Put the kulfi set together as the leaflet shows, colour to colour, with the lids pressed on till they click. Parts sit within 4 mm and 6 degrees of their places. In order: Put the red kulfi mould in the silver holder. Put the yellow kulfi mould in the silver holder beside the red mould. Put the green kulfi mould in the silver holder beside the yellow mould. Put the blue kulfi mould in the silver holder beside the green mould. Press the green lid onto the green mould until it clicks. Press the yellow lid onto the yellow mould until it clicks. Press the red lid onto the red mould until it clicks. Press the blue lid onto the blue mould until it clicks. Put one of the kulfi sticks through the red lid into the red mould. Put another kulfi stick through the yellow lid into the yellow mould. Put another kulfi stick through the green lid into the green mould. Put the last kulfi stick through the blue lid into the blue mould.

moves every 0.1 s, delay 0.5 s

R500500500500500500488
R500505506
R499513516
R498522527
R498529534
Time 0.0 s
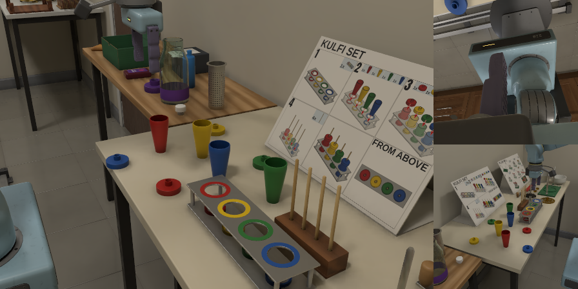C526 R465555453500600500547500411072e396485413

R498531537
R498533539
R498532538
R498532538
R498533539
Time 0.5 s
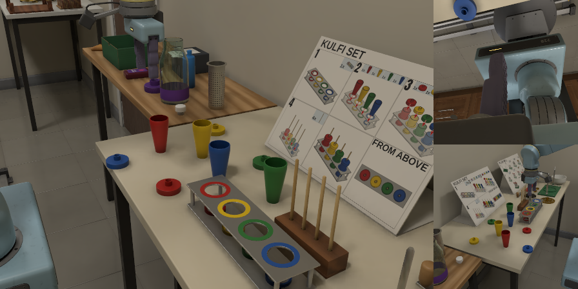C526 R464562461500600500547500412060e400486415

R498532538
R498531538
R498529536
R498524529
R499516519
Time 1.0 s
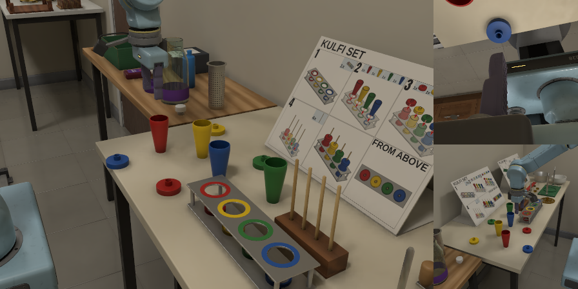C526 R463582484500600499547500412060e419491428

R499507509
R499503503
hold
hold
R501501499
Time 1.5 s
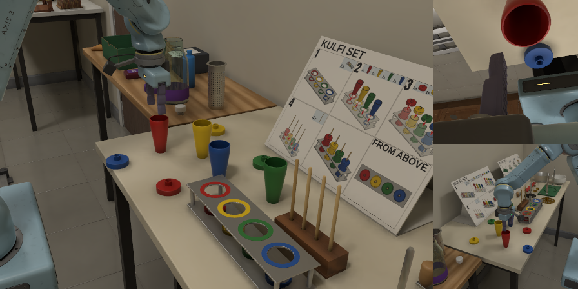C526 R461596501500600500547500412060e430499442

R503508499500501499500
R504515499500502499500
R503519498
R503518497
R502513498
R500508499
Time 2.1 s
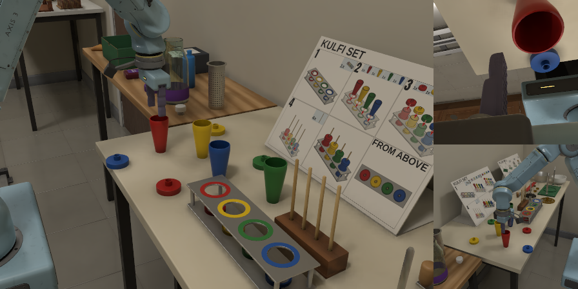C526 R461597502500600500546500411060e431499443

hold
R500501500
R500500500500500500482
hold
hold
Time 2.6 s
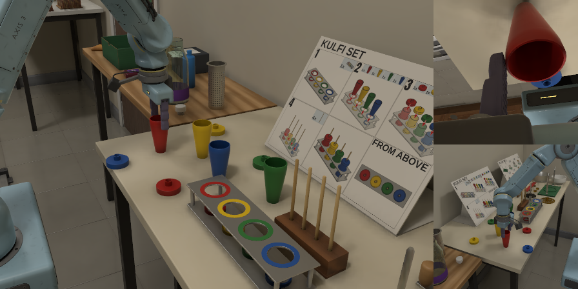C526 R463606501501600500545500411060e434502445

hold
hold
hold
R501485498500500500496
R503471494
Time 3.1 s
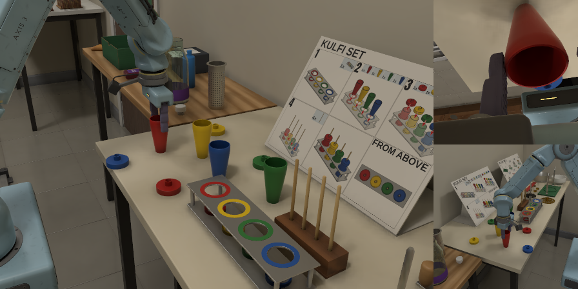C526 R463607501501600500545500411053e434502446

R510467480
R518472466
R522482457
R523490454
R525494451
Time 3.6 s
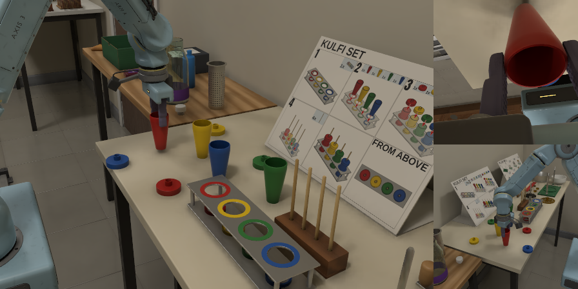C526 R463602500501600500545500411045e433501445

R524495451
R524495452
R524495452
R525495451
R525495453
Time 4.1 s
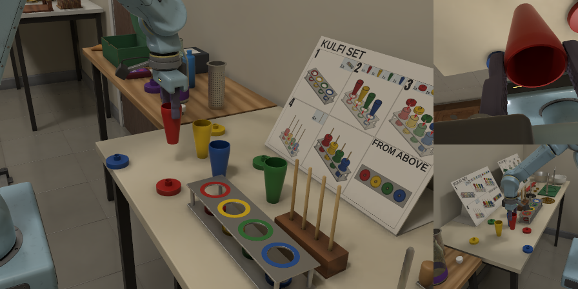C526 R474591480501600500545500411045e428495431

R525495453
R523497454
R517504465
R510510479
R505509490
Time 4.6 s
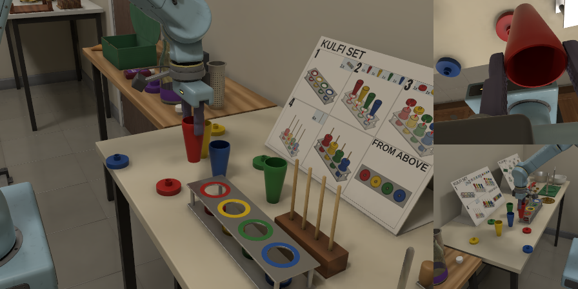C526 R489588451501600500545500411045e428492418

Re503501496
hold
hold
R500507501
R500515501
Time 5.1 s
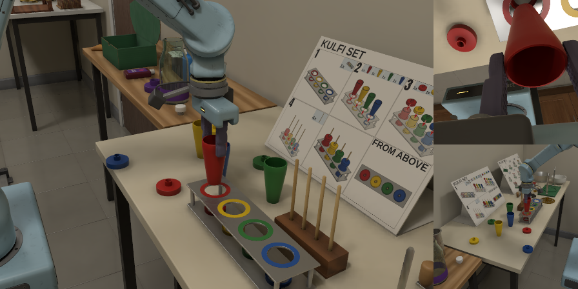C526 R497590435500600500545500411045e432494414

R501522500
R500525500500499500500
R500522500
R500517500
R500511500
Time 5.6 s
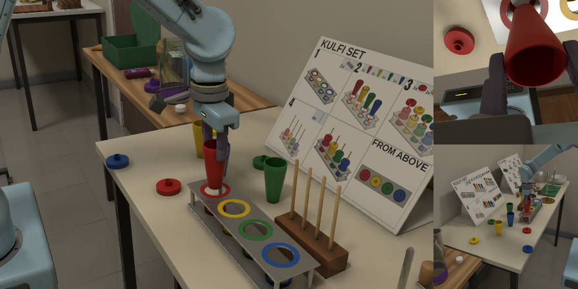C526 R497594435501600500545500411045e434495413

R500506500
R500502500
hold
hold
R500500500500500500510
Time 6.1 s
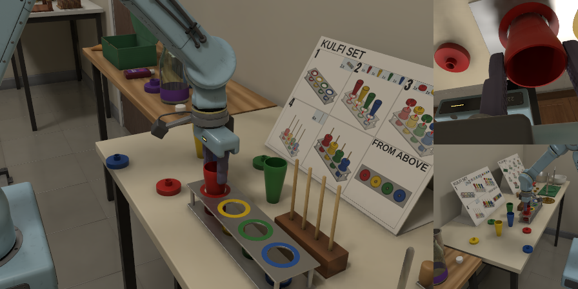C526 R497604435500600500546500411045e441498414

R500500500500500500508
hold
hold
hold
hold
R499497502
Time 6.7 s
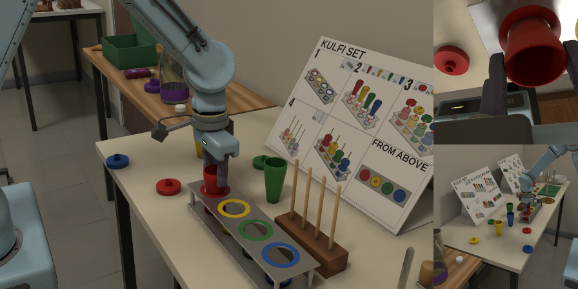C526 R497605435501600500546500411053e441498414

R499493503
R499487502
R499482503500500500507
R497480516
R495482532
R493489546
R492498551
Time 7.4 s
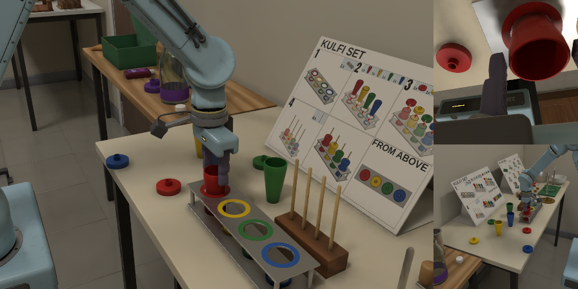C526 R497603436500600500546500411053e440497414

R492503554
R491503554
R491503556
R492503554
R491503552
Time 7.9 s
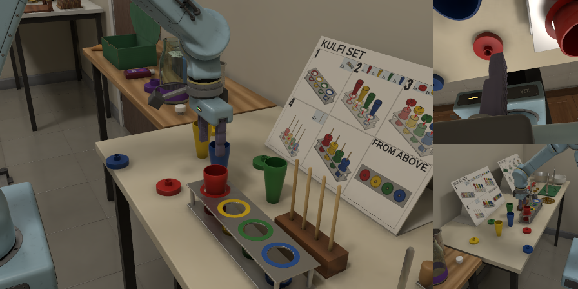C526 R494595454501600500546500411060e436496421

R492502550
R494502538
R497501522
R498500510
hold
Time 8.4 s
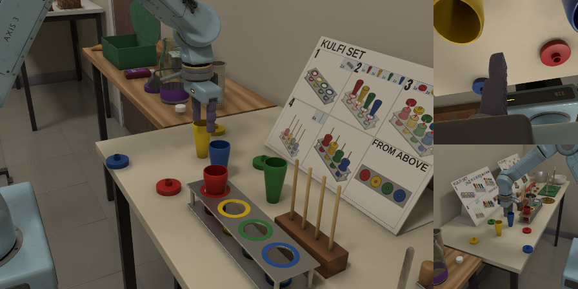C526 R489596483501600500546499411060e439501435

hold
hold
hold
R504509500
R507518500500501500500
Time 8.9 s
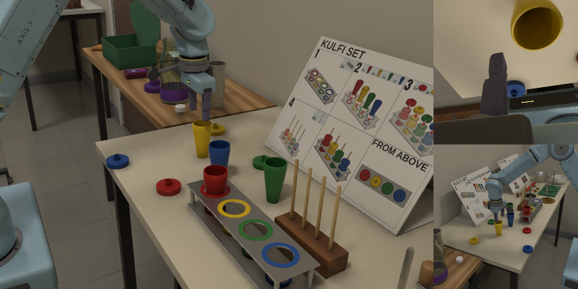C526 R487597495501600500546499411060e441504442

R506521499
R502519498
R501513497
R501508498
hold
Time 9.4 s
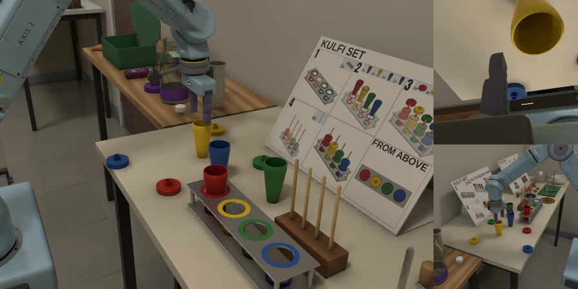C526 R488600495500600500545500411060e443506443

R500501500
R500500500500500500482
hold
hold
hold
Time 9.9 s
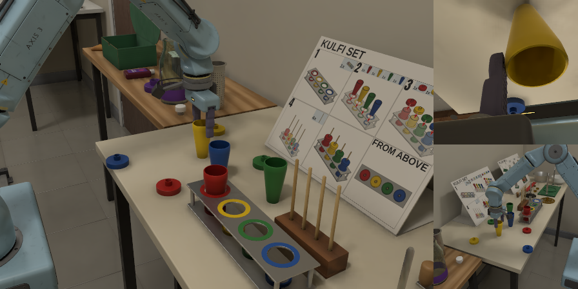C526 R489607494500600500545500411060e445508444

hold
hold
R500485499500500500496
R500469498
R501457494e488486484
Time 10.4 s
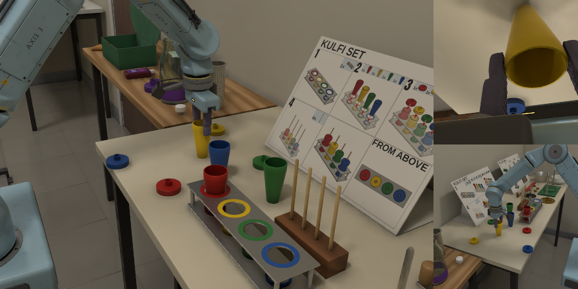C526 R489607494500600500545500411046e445508444

R503452490
R505456479500502501500
R508463470500505501500
R511476459500509500500
R513488451500512500500
R513496449500512500500
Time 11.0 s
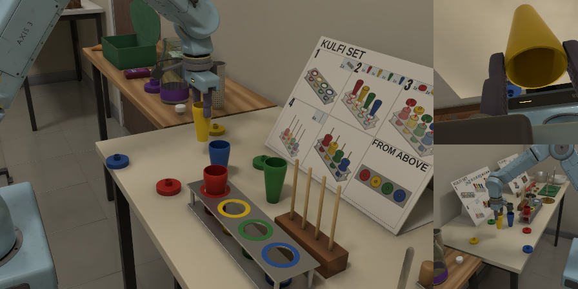C526 R490592492501600500545500411045e442504440

R514498448500511500500
R513498448500511500500
R513499448500511500500
R514499448500510500500
R514498448499510500500
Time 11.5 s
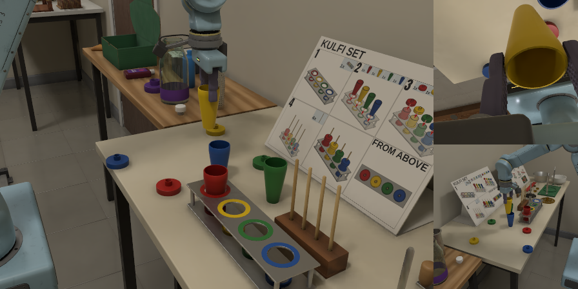C526 R496578469500600500529500404045e434496426

R514499448499511500500
R513502449500511500500
R511514457500509500500
R508527469499506500500
R504530483499503500500
